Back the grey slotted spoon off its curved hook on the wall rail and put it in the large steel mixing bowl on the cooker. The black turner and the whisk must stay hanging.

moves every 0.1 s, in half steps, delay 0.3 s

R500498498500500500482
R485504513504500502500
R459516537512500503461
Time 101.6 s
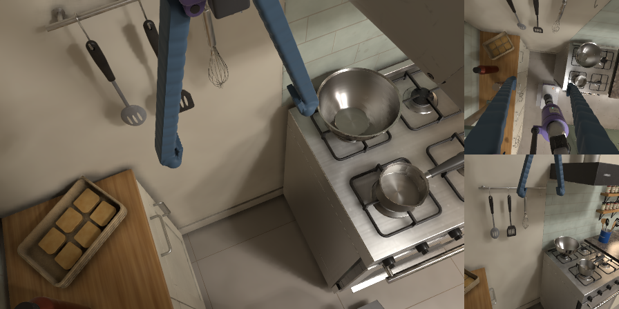C563 R493628324501600500593499536190e561558249

R437526555522502506500
R424532564529502509477
R422530561533502511500
R420530561537502513476
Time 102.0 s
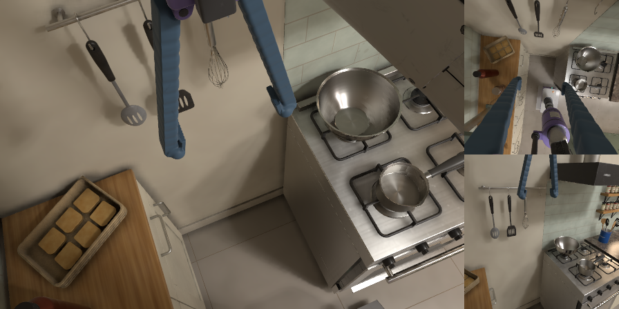C563 R487631329499600505593499536151e559559249

R420532561539502513500
R424530560541502516479
R427526554541500516500
R430526548539500515480
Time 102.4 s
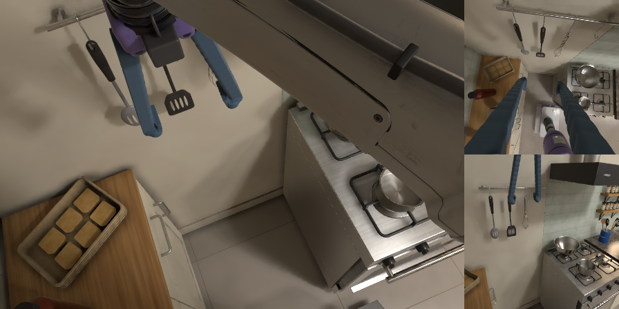C563 R470639343494596528594496534111e557558245

R432528546539500515500
R436528545539500513492
R440524539539500513500
R445522531535500513500
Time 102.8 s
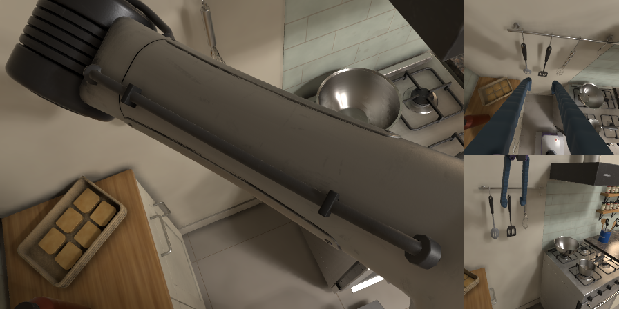C563 R454646355487584553595496531076e557557239

R451522528531500513500
R458520526531500511500
R458520524531500511500
R458520522531500511500
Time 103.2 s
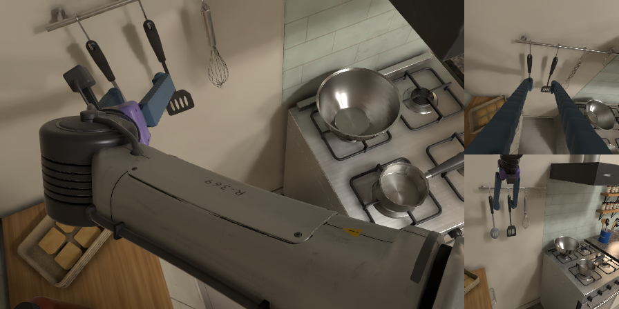C563 R441652364481566573596496529070e554557236

R462520523531500511500
R462520523531502509500
R462518523535502511500
R462518521537502511500
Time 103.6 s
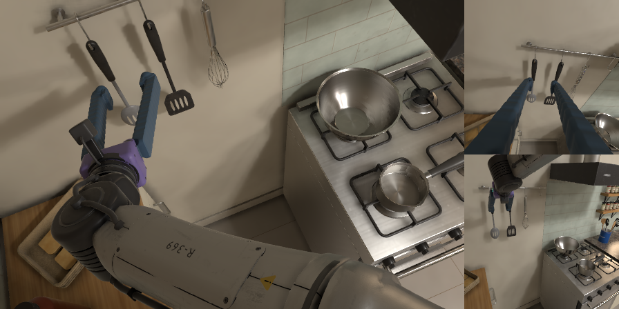C563 R432656369478547586596497527070e545560237

R466518519539502511500
R468516517539502511500
R471516513539502511500
R479514510537502511500
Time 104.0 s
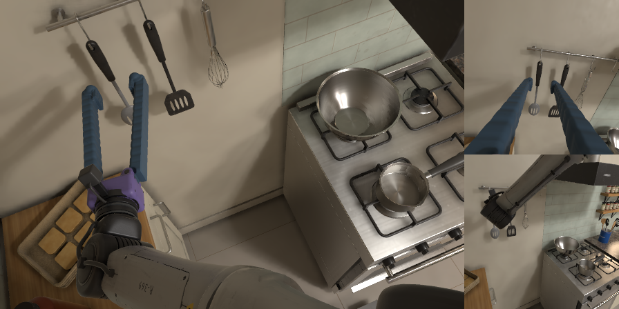C563 R423661374476523594597498525070e529568241

R483512507535502509500
R492506503528502506500
R498502502516502503500
hold
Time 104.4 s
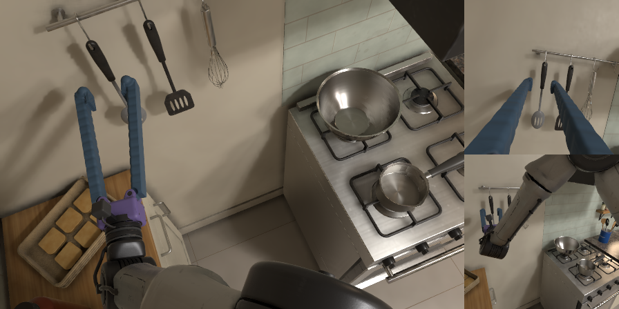C563 R417665376476496597597500524070e508583248

hold
hold
hold
R502496498
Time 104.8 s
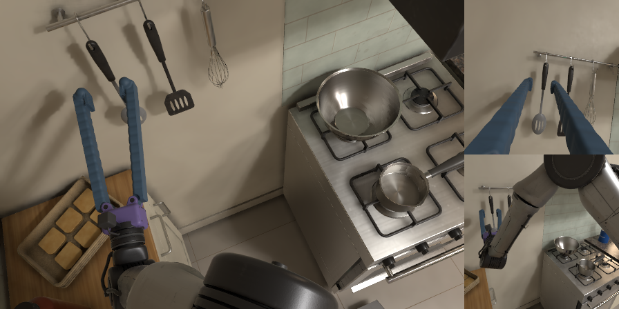C563 R416666377477486596597500523070e498593251

R502492496
hold
hold
hold
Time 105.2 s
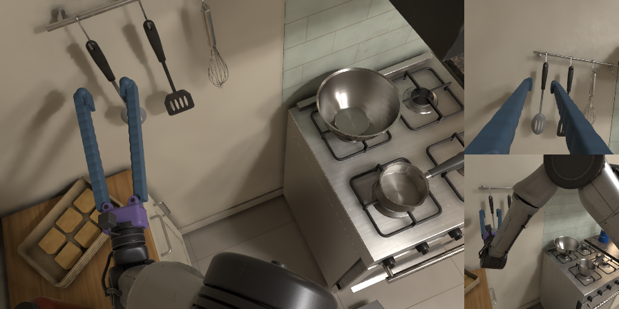C563 R416666377477486596597500523070e498593252

R505480514
R509462531
R506462541
R499472538500498500490
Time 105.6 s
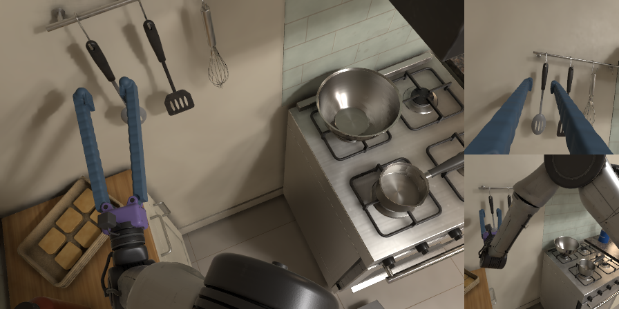C563 R416666377477486596597500523070e498592251

R495484532
R498490524500500500475
R499492516
R497494508
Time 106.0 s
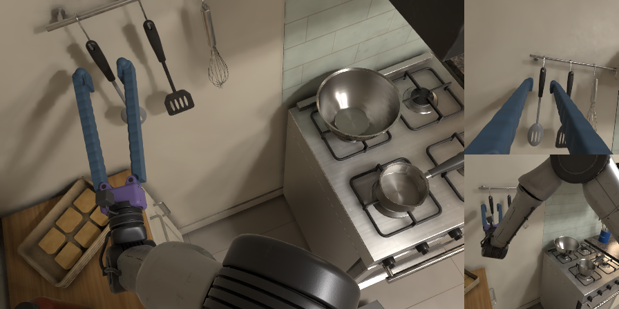C563 R416659386477486596597500523061e503590255

hold
hold
R500498498500498500460
hold
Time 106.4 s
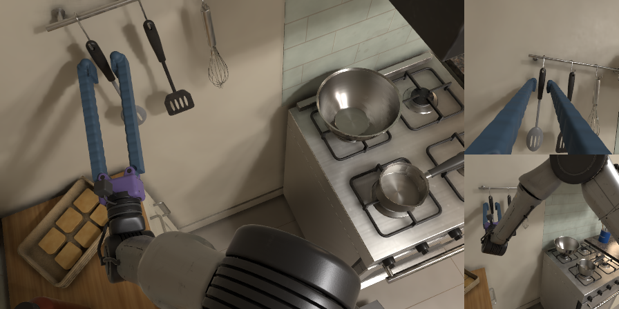C563 R416658389478486596597500522040e503590257

R502496498
hold
hold
hold
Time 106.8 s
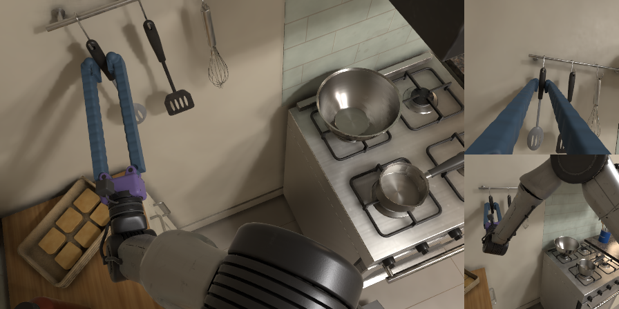C563 R416658389477486596597500524023e503590257

R503496492492502499500
R505496486482502496500
R506494480476500496500
R508492481474498496500
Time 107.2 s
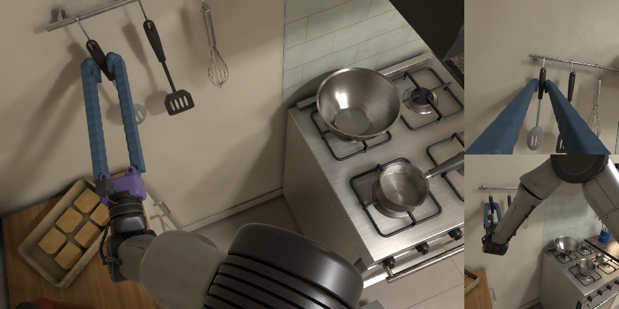C563 R416658389477487596597500523023e503590257

R508494483472498496500
R510494481470498495500
R508492479468498493500
R508492481468500493500
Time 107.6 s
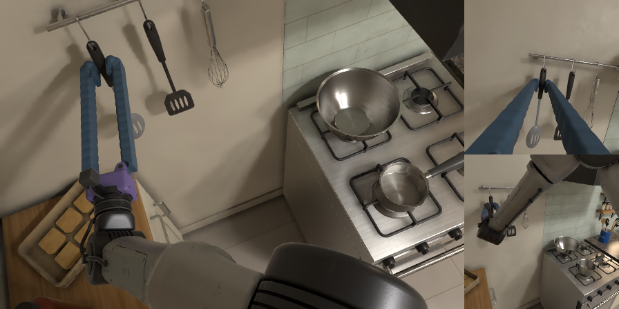C563 R416658386478505597598500522021e512581250

R508492483470500495500
R506492482472500496500
R506490482474500496500
R505490484474500496500
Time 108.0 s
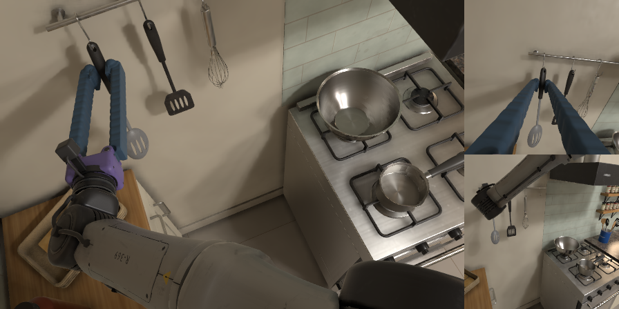C563 R418657381479530593597499523021e524571245

R505490484474500496500
R505488484474502496500
R507488485478502494500
R507488485478502494500
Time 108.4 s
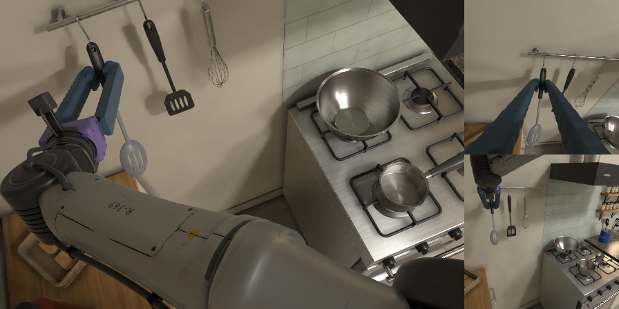C563 R419655378480553582597500523021e532568244

R507486485476500494500
R505486486476500496500
R505484486478502496500
R505482486476502494500
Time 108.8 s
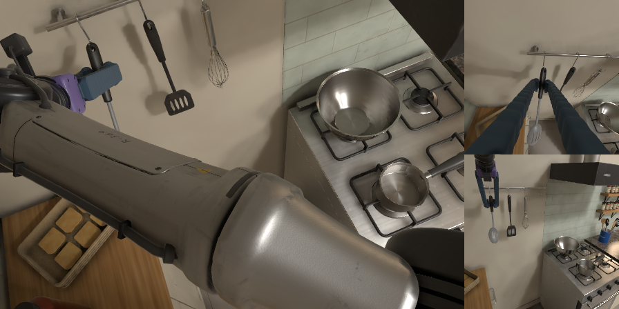C563 R419652375484572567597500523021e530569249

R505480488480500494500
R505478488486500497500
R505474490492500499500
R505470492
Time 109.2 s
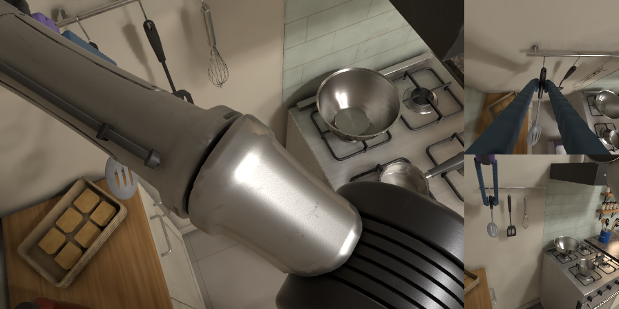C563 R420649373488586549597500523020e522578260

R503470494500502498500
R503462494
R502472496
hold
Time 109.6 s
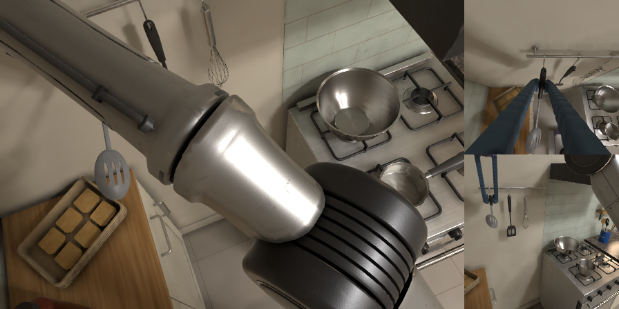C563 R420645372489590543597500523020e516585268

hold
hold
R504492498507496493500
R506496499512492483500
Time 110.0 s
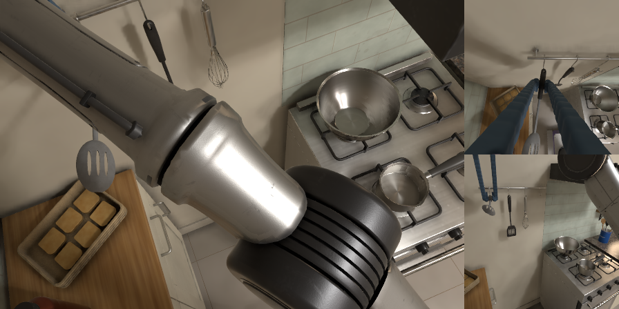C563 R420642372491590544597499523020e512589269

R506498499516492475500
R508500499517490471500
R510504503519488470500
R508504501521488468500
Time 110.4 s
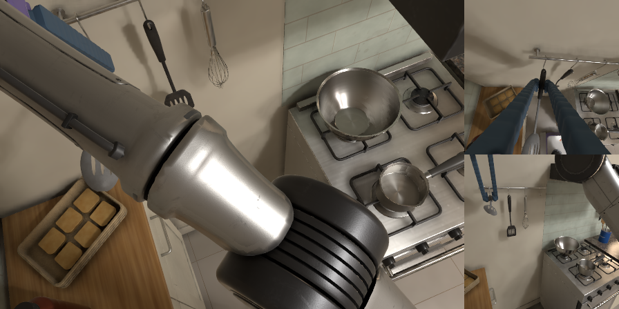C563 R420642372497587549596489526020e509590268

R508504501523490470500
R508502501523492470500
R508500501520492474500
R506504505516494479500
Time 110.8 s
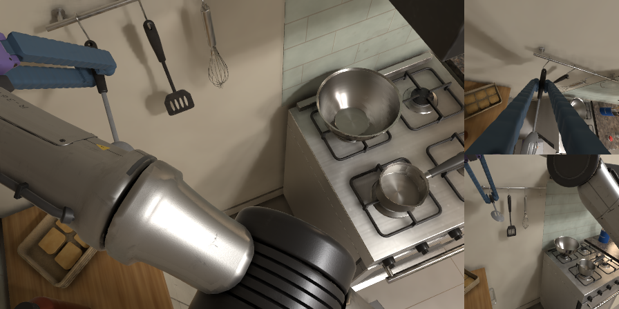C563 R422643372511578561588464531019e503593261

R506502501511496487500
hold
hold
hold
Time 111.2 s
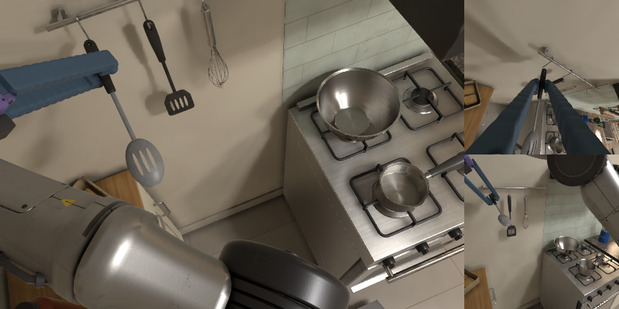C563 R423644373520564574578444528019e500591254

R500488496
R500482496
R502478498
R502476500
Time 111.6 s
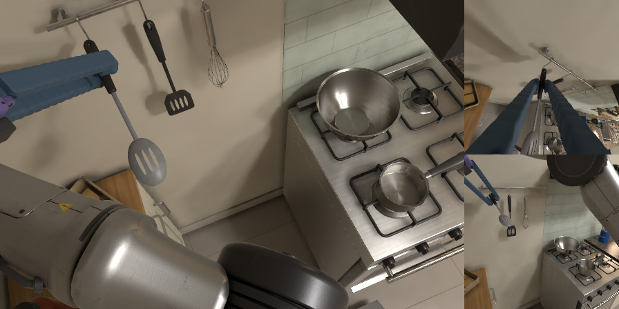C563 R423644373520564574578443528019e500591253

R500472498
R500474498
R502482498
hold
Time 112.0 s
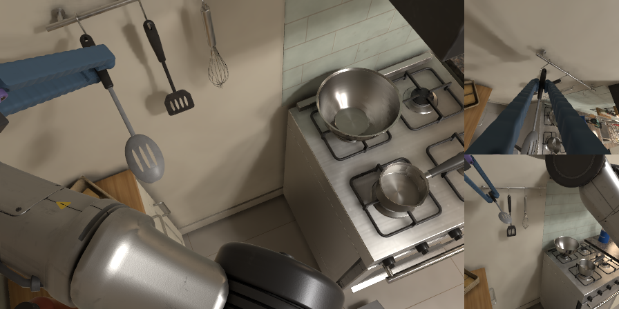C563 R423640373520565574578444528019e500592253

hold
hold
R510498477
R524498456500500498500
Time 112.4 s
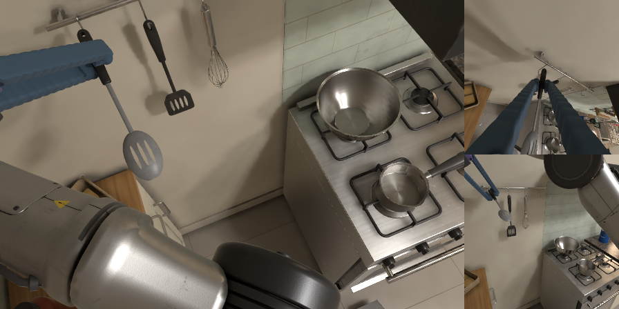C563 R423637373520564574578444528019e499593254

R543502442498496498500
R555510441496494498500
R572522454494494497500
R579532465490494495500
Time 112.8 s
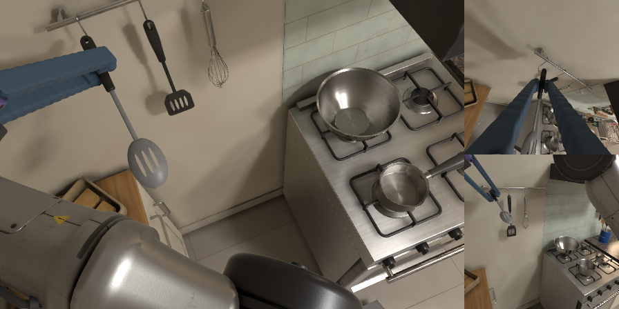C563 R426638367521563575577442527019e503588250

R587544474489492493500
R590552486489490491500
R593558494489488491500
R592562500487486491500
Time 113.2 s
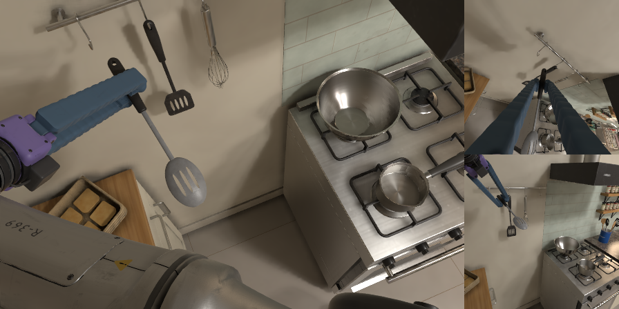C563 R442644359517562576573440532019e522572241

R590566506487486491500
R586568508487486493500
R582570507487484493500
R582572507487484491500
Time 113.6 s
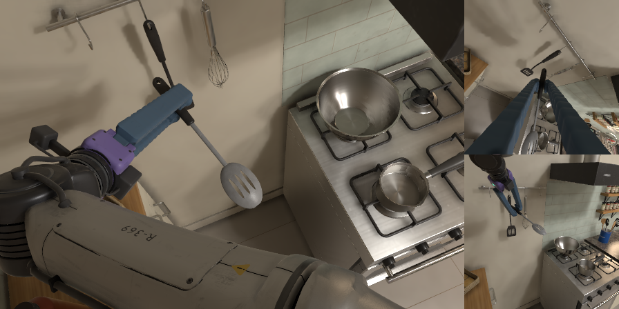C563 R461658359513565575565437543019e541562237

R582576507487482491500
R578576507487482493500
R578576505486480495500
R574578503486478495500
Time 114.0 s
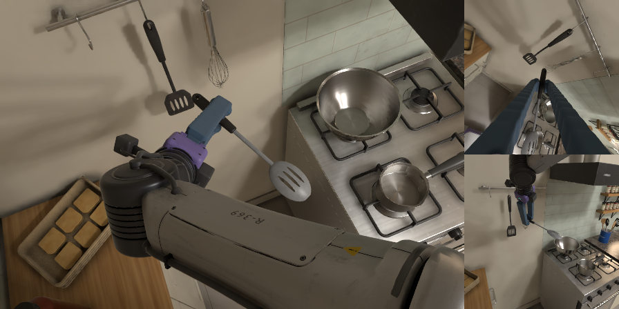C563 R479674361507570571555438556019e555557235

R572580502486476495500
R570582502488474497500
R566578500490474499500
R558570499492472499500
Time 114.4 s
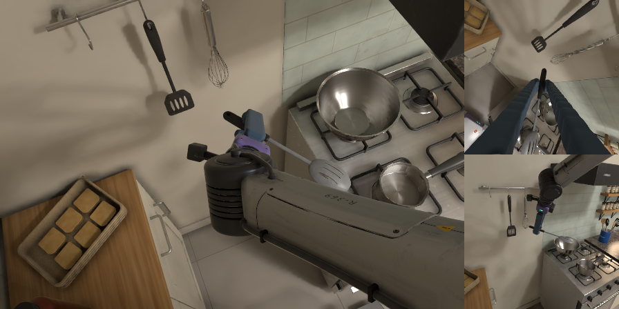C563 R496693362498576565542441569019e566554235

R550562500492472499500
R540550506496474502500
R529538509499476506500
R525530508499478506500
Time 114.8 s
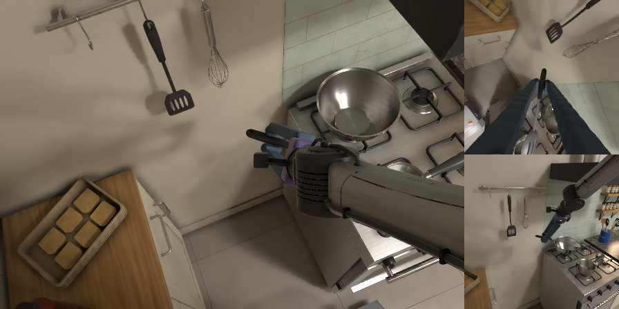C563 R509710363484580558525447581019e574553237

R523522514503476506500
R520514524505474508500
R521506530509476513500
R521494538513476515500
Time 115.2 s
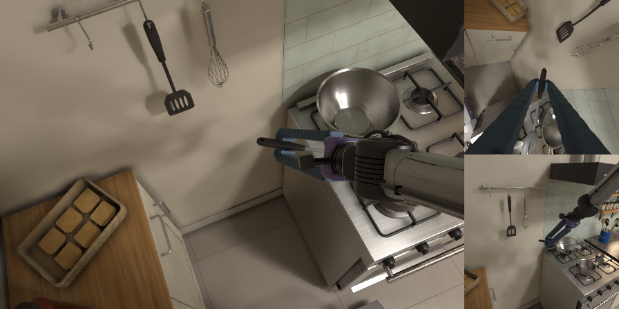C563 R515719365469579553512448585019e578554243

R522484548515476515500
R525480556517478516500
R531476563521480518500
R538472570522480520500
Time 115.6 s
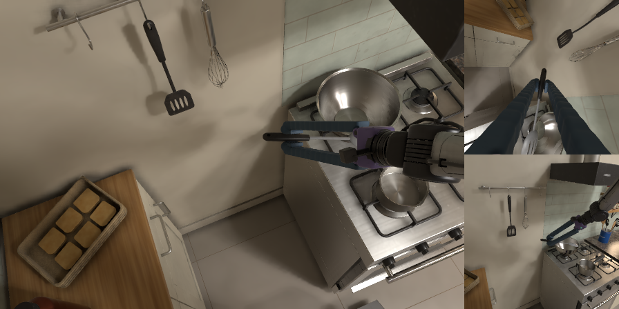C563 R520720372450571549500443582019e583557256

R546472572522480520500
R550478571522482520500
R552486565520484520500
R550494553517488518500
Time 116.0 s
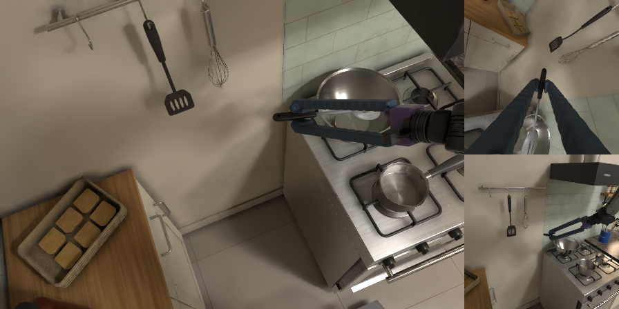C563 R526715387433557548495433574019e593563274

R543502540513490513500
R526502522507496509500
hold
hold
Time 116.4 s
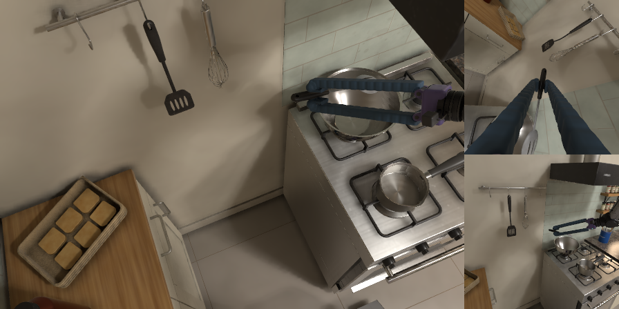C563 R537714400420542544496424565019e608576295

hold
R500498500500500498500
R500498500
R500500498
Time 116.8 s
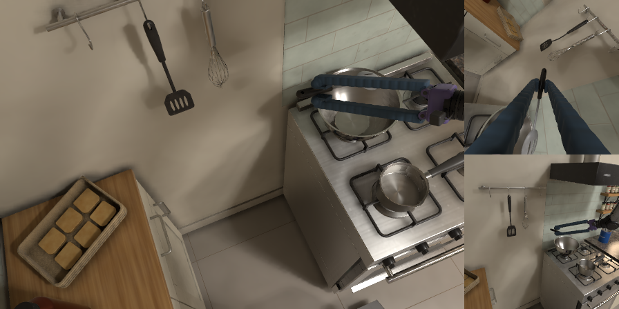C563 R539714402419538544498422563019e612581301

R502512498e500516500
R500530498e500534500
R500542498e502546504
R500544498e503546506
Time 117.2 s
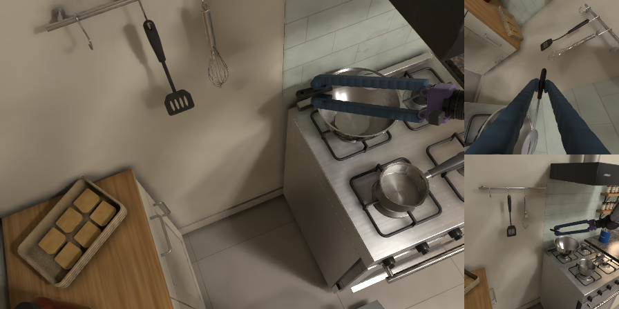C563 R539715402419539544497422563019e612581300

R502540498e502542504
R500530498e498536496
R500512498e497522490
hold
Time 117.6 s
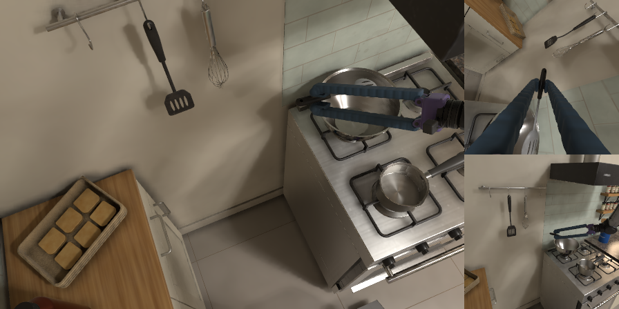C563 R539725402419539544497422563019e612590301

hold
hold
hold
R502520500493498505500
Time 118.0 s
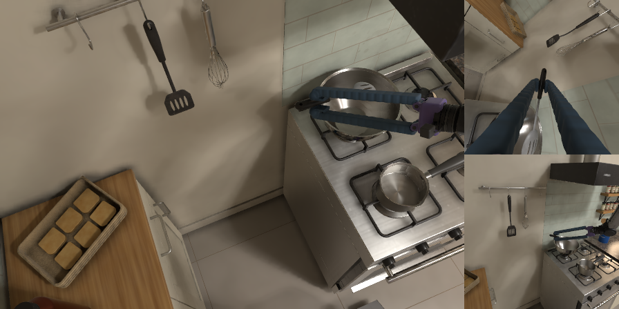C563 R539728402419539544497422563019e612595300

R506542503487498511500
R507556509484498517500
R506558505482496517500
R508550505485498513500
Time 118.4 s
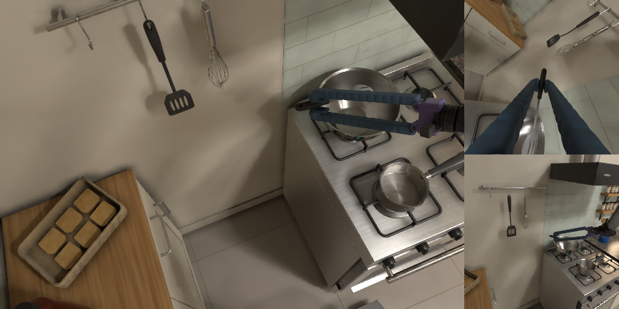C563 R539731402418539542498425566019e613596302

R508540503487500509500
R504526500492500505500
R500514498496500504500
R500504498
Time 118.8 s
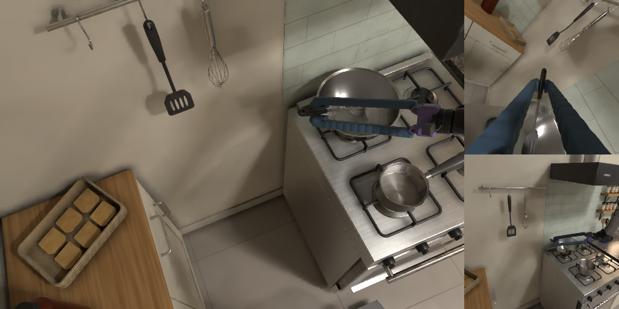C563 R541744404413534535504434575019e619610316

hold
R500496498498500500500
hold
hold
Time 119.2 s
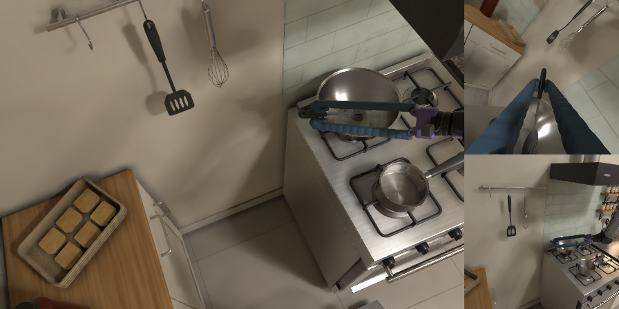C563 R541747404412533534506436577019e621616320

R500498498500500500540
R500498498500500500540
R500496498500500500540
R500496498500500500528
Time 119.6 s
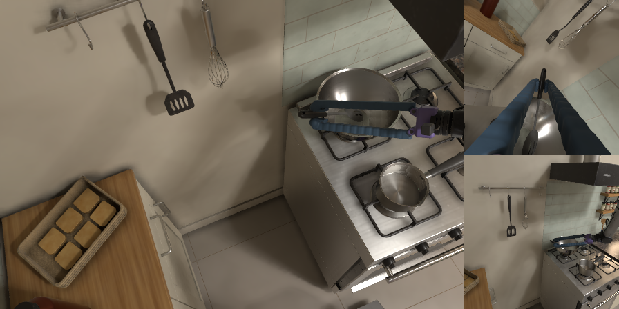C563 R541747404412533534506437577019e621615320

hold
hold
R506496499
R527488488
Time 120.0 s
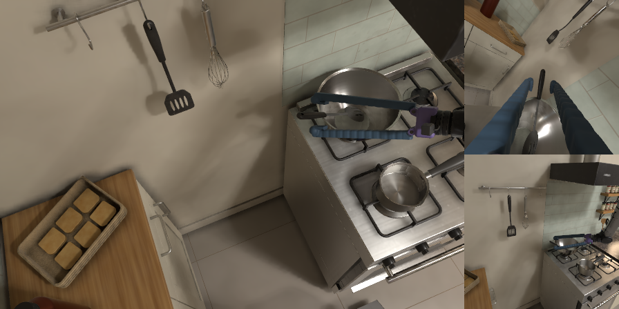C563 R541747404412534534506437577065e621615320

R552476478
R575462468
R586456463
R590450462
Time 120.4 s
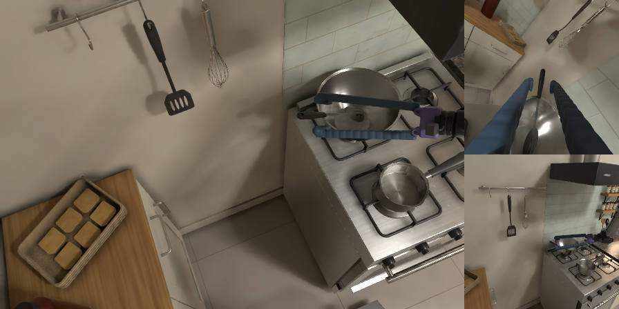C563 R545746403412533534506437577065e622615319

R586446463
R571450468
R554458477
R529476489500498502500
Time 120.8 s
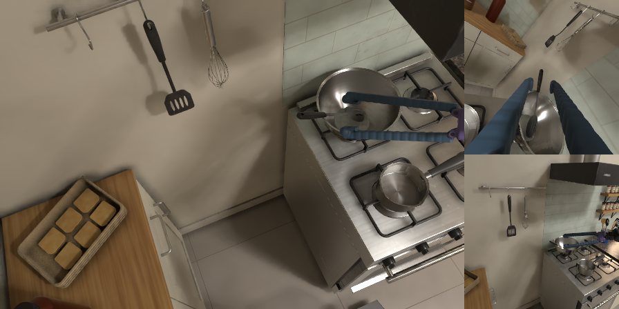C563 R563736395412533535506437577065e632608310

hold
R500498500
hold
hold
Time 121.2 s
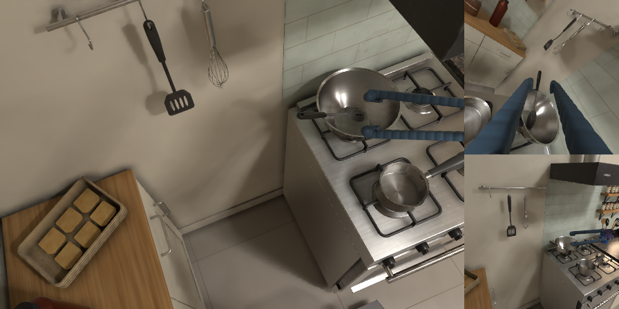C563 R573729391412533534506437577065e638604302

hold
hold
hold
R500496498
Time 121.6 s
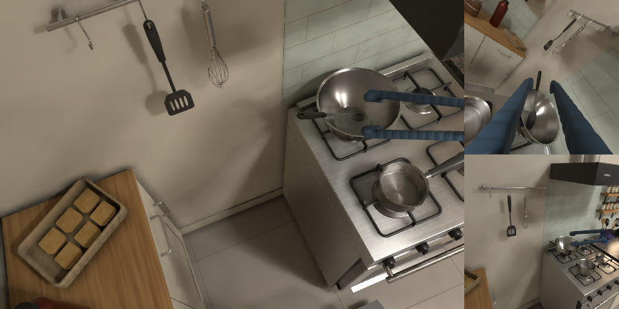C563 R573729392412533534506437577065e638604303

hold
hold
hold
hold
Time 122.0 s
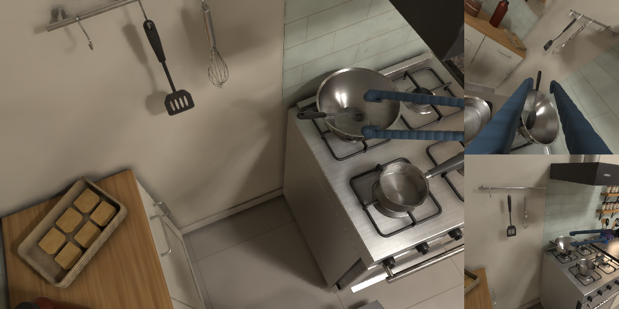C563 R573729392412533534506437577065e638604303

hold
hold
hold
hold
